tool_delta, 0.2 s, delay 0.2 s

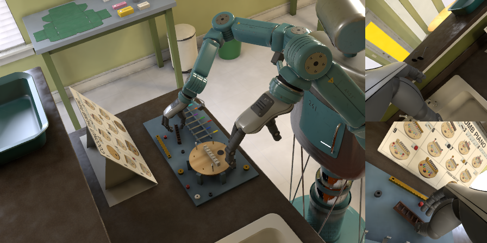R -166 1086 1125, 0 100 0, -99 0 -16, 26, tips 14 26 124, 21 67 125, 4 67 125. L 73 612 552, 0 100 0, 89 0 45, 96, tips 15 12 123, 21 -106 124, 4 -106 125. Base. Camera 1137, -9 68 73, 99 13 0

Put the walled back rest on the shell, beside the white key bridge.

R501500525500500500499t500500500i500500500m500499500 B500500500
